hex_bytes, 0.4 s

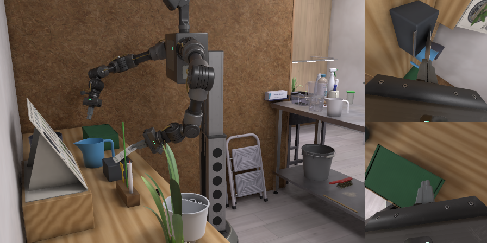R -581 471 2101, -19 90 -39, -90 0 44, 0. L -233 495 1565, -92 36 17, -38 -91 -18, 0. Base. Camera 624, 0 23 97, 100 2 0

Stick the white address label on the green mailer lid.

800800800800800800FFF674B026F8806808801FFF800800800
